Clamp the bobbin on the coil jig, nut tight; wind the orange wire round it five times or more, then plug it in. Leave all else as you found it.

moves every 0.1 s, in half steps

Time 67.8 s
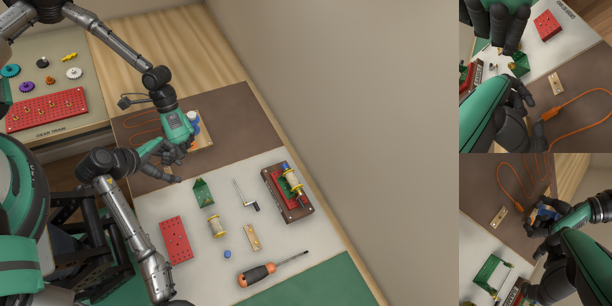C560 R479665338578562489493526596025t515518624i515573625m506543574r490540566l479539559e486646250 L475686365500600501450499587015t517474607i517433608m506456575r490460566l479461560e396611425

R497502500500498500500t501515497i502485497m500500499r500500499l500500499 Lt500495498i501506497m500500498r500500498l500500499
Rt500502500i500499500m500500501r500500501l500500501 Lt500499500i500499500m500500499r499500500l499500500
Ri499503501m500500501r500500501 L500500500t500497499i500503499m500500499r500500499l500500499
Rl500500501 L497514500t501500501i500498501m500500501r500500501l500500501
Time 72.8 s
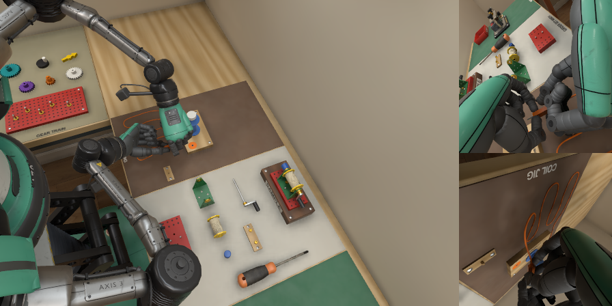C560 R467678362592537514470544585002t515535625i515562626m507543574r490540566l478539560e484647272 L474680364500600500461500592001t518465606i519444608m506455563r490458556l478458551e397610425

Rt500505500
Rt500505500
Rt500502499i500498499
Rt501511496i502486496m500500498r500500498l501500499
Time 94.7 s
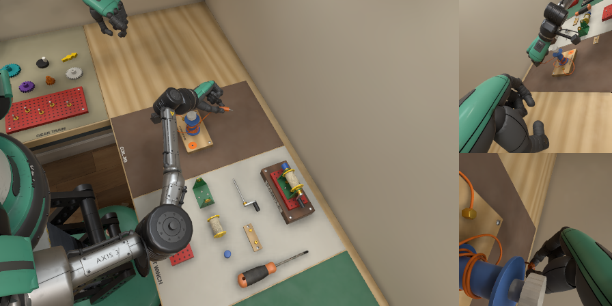C560 R505677402576565500500500600000t515539624i516559625m507545563r490543556l478541551e479643292 L427650442523597488414526544014t518473606i517433607m506456574r490460566l478460559e329616414

R404494564501500486500e466472573
R397492541501500483500e464488556
R397494522501500483500e462504539
R433496509
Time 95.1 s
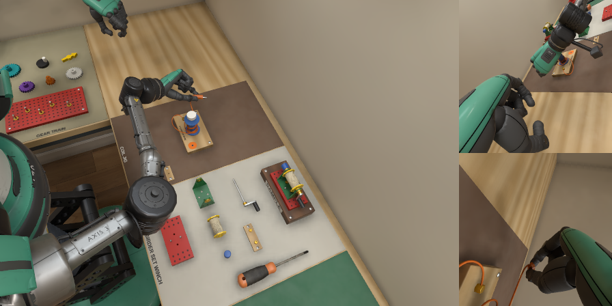C560 R483676410583556500500500600000t515539624i516559625m507545563r490543556l478541551e471640304 L427650442523597488414526544014t518473606i517433607m506456574r490460566l478460559e329616414

R477498502
hold
R501500499500498500500
hold
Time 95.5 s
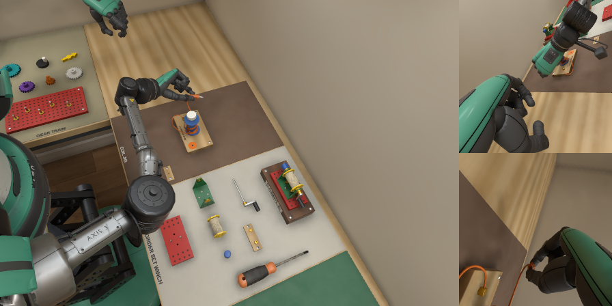C560 R483676409583556501499500600000t515539624i516559625m507545563r490543556l478541551e470640305 L427650442523597488414526544014t518473606i517433607m506456574r490460566l478460559e329616414

hold
R454496487499500490500
R414496472498502483500e473530506
R406496455500506482500e466550498
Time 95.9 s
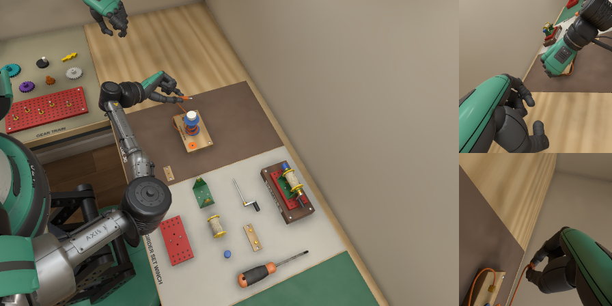C560 R472675405587549500500500600000t515539624i516559625m507545563r490543556l478541551e468643305 L427650442523597488414526544014t518473606i517433607m506456574r490460566l478460559e329616414

R421494442499510484500e468552491
R444496440498522489500e459550496
R466496447497532494500e454538506
R481498458501532510500
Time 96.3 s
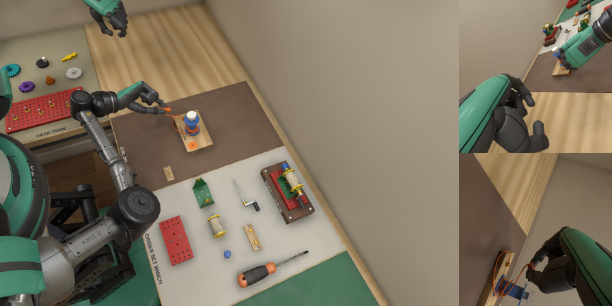C560 R462674393588544485517500599000t515539624i516559625m507545563r490543556l478541551e460653304 L427650442523597488414526544014t518473606i517433607m506456574r490460566l478460559e329616414

R491496465504526523500e490508501
R496496469508522530500e500506494
R499496469510522532500e509502492
R503498468511522530500e520492490
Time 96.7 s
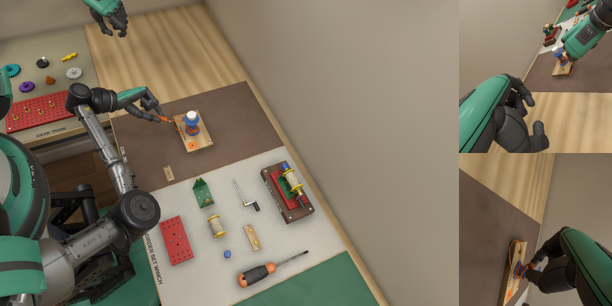C560 R460674385573564475533500594000t515539624i516559625m507545563r490543556l478541551e460655303 L427650442523597488414526544014t518473606i517433607m506456574r490460566l478460559e329616414

R507496469511520530500e531486486
R509496471514520531500e535484482
R513498470514520531500e537486478
R517498471515520529500e537486472
